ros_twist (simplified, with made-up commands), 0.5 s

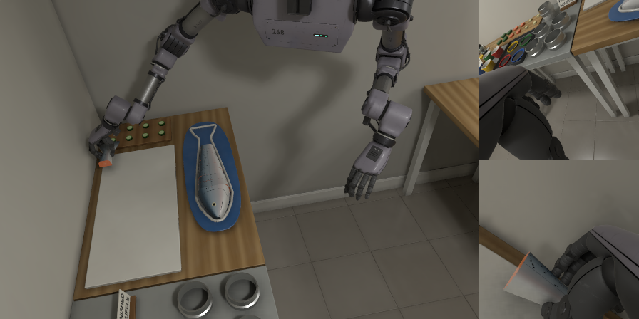R 264 -720 63, 0 0 -100, 47 -88 0, 29, tips 15 23 124, 22 67 126, 5 67 125, -12 41 57, -27 38 53. L 219 235 149, 0 0 -100, -90 44 0, 96, tips 15 12 123, 26 -105 124, 5 -106 125, -16 -106 122, -40 -102 103. Base. Camera 1091 239 1027, -67 -31 -68, -35 93 -8

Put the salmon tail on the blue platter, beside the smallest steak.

right_twist: {linear: {x: 0.000, y: 0.001, z: 0.055}, angular: {x: 0.00, y: 0.00, z: 0.00}}
right_gripper: {position: 0.014}
right_thumb: {thumb_x: 0.000, thumb_y: 0.000, thumb_z: 0.000}
right_index: {index_x: 0.000, index_y: 0.000, index_z: 0.000}
right_middle: {middle_x: 0.000, middle_y: 0.000, middle_z: 0.000}
right_ring: {ring_x: 0.000, ring_y: 0.002, ring_z: -0.003}
right_little: {little_x: 0.000, little_y: 0.002, little_z: -0.003}
left_twist: {linear: {x: 0.000, y: 0.000, z: 0.000}, angular: {x: 0.00, y: 0.00, z: 0.00}}
left_gripper: {position: 0.096}
left_thumb: {thumb_x: 0.000, thumb_y: 0.000, thumb_z: 0.000}
left_index: {index_x: 0.000, index_y: 0.000, index_z: 0.000}
left_middle: {middle_x: 0.000, middle_y: 0.000, middle_z: 0.000}
left_ring: {ring_x: 0.000, ring_y: 0.000, ring_z: 0.000}
left_little: {little_x: 0.000, little_y: 0.000, little_z: 0.000}
cmd_vel: {linear: {x: 0.000, y: 0.000}, angular: {z: 0.000}}
